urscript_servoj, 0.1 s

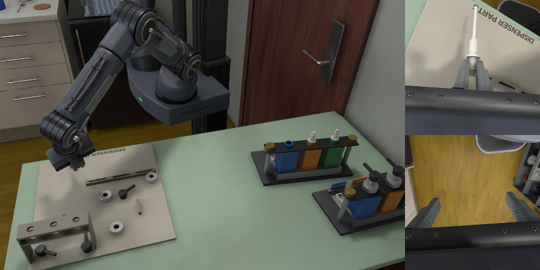R joints 20 -22 18 115 -13 86 -2, 251 -279 305, 0 0 -100, 0 100 0, 110. L joints 23 40 -11 74 10 74 65, 481 386 86, -8 -43 -90, -98 -13 15, 11. Torso joints 533. Base. Camera 510 1196 775, -37 -69 -62, -88 47 1
servoj([0.3536, -0.3901, 0.3167, 2.0027, -0.2309, 1.4933, -0.0422]) # right
rq_move(0) # right
servoj([0.4056, 0.6982, -0.1886, 1.2841, 0.1708, 1.2884, 1.1369]) # left
rq_move(230) # left
set_torso([0.533])
set_base([0.000, 0.000, 0.0000])

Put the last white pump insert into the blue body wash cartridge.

servoj([0.3899, 0.6068, -0.2647, 1.3591, 0.0850, 1.3206, 1.1871]) # left
rq_move(237) # left
set_base([0.000, 0.000, -0.0001])
